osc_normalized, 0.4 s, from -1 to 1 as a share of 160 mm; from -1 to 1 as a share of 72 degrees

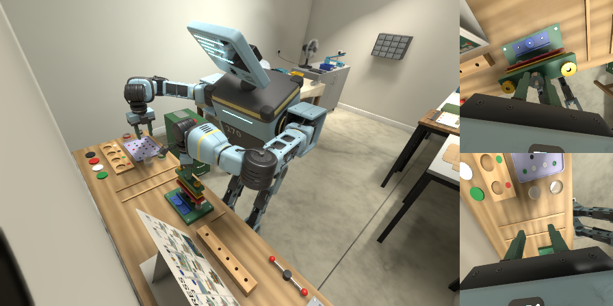R 414 -342 221, -1 -1 -100, -99 11 1, 46. L 408 -23 175, -1 0 -100, -63 -78 1, 27. Base. Camera 804 539 761, -62 -54 -58, -68 73 5

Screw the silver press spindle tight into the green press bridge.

[0.000, 0.000, 0.000, 0.000, 0.000, 0.000, 0.16, 0.000, 0.000, 0.000, -0.001, -0.003, -0.110, 0.23, 0.000, 0.000, 0.000]
